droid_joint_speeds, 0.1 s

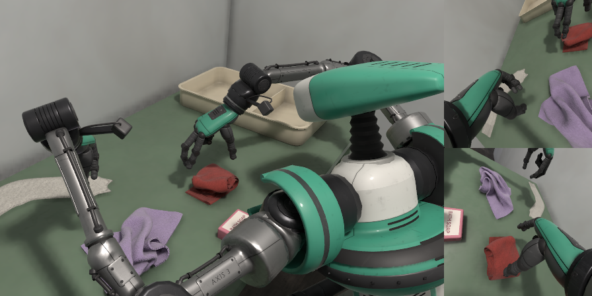R joints 141 7 -88 95 109 -56 10, 434 204 98, 0 0 -100, 17 99 0, 96, tips 15 -12 123, 23 104 125, 7 107 125, -9 41 66, -22 39 60. L joints 130 109 -65 103 112 -94 -23, 403 505 148, 1 -1 -100, -91 41 -1, 34, tips 15 -23 124, 23 -72 126, 6 -71 125, -10 -40 66, -21 -39 60. Torso joints 44. Base. Camera -281 637 644, 72 -46 -52, -51 -86 6

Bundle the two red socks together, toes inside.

[0.25, 0.28, -0.18, 0.37, -0.30, 0.06, 0.91, 0.00, 0.000, 0.000, 0.000, 0.000, 0.000, 0.000, 0.000, 0.000, 0.000, 0.000, 0.000, 0.000, 0.000, 0.000, 0.000, 0.00, 0.00, 0.00, 0.00, 0.00, 0.00, 0.00, 0.65, 0.000, 0.000, 0.000, 0.000, 0.000, 0.000, 0.000, 0.000, 0.000, 0.000, 0.000, 0.000, 0.000, 0.000, 0.000, 0.000, 0.000, 0.000, 0.00]
